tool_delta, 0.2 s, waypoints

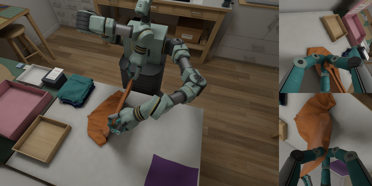R -38 614 554, -26 89 -36, 94 16 -29, 0, tips 0 -10 145, 4 3 142, -5 4 143. L -128 613 263, -79 61 -4, -61 -77 19, 0, tips 0 10 143, 6 -3 143, -4 -3 142. Base. Camera 863, 0 81 59, 100 0 0

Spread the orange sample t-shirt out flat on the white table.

R505530512499503500528t500526482i473485475m527483475 L503470490504499502524t500479486i473514476m525516477 B500500500
